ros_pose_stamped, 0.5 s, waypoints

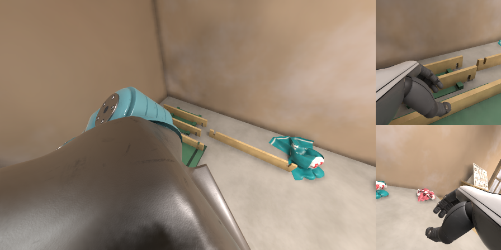R 491 -270 155, 39 40 -83, 92 -9 39, 34, tips 15 22 124, 21 71 125, 4 71 125. L 152 560 81, 37 -43 -82, -76 -65 0, 34, tips 15 -22 124, 21 -71 125, 5 -71 125. Base. Head 69 48. Camera 82 74 607, 24 63 -74, 93 -36 0
right_pose: {position: {x: 0.4907, y: -0.2704, z: 0.1548}, orientation: {x: -0.679, y: -0.674, z: -0.292, w: 0.006}}
right_gripper: {position: 0.0339}
right_thumb: {thumb_x: 0.0151, thumb_y: 0.0222, thumb_z: 0.1240}
right_index: {index_x: 0.0211, index_y: 0.0711, index_z: 0.1252}
right_middle: {middle_x: 0.0042, middle_y: 0.0710, middle_z: 0.1248}
left_pose: {position: {x: 0.1516, y: 0.5602, z: 0.0808}, orientation: {x: 0.866, y: -0.401, z: 0.272, w: 0.123}}
left_gripper: {position: 0.0337}
left_thumb: {thumb_x: 0.0147, thumb_y: -0.0223, thumb_z: 0.1244}
left_index: {index_x: 0.0209, index_y: -0.0711, index_z: 0.1254}
left_middle: {middle_x: 0.0045, middle_y: -0.0710, middle_z: 0.1249}
base: {forward: 0.0000, left: 0.0000, turn_left: 0.000}
head: {pan: 1.202, tilt: 0.831}

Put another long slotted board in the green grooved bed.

right_pose: {position: {x: 0.4907, y: -0.2704, z: 0.1546}, orientation: {x: -0.679, y: -0.674, z: -0.292, w: 0.006}}
right_gripper: {position: 0.0341}
right_thumb: {thumb_x: 0.0152, thumb_y: 0.0219, thumb_z: 0.1240}
right_index: {index_x: 0.0210, index_y: 0.0709, index_z: 0.1251}
right_middle: {middle_x: 0.0042, middle_y: 0.0712, middle_z: 0.1249}
left_pose: {position: {x: 0.2381, y: 0.4984, z: 0.1019}, orientation: {x: 0.864, y: -0.405, z: 0.271, w: 0.125}}
left_thumb: {thumb_x: 0.0147, thumb_y: -0.0225, thumb_z: 0.1244}
left_index: {index_x: 0.0209, index_y: -0.0718, index_z: 0.1254}
left_middle: {middle_x: 0.0045, middle_y: -0.0711, middle_z: 0.1248}
base: {forward: -0.0001, left: 0.0001, turn_left: 0.000}
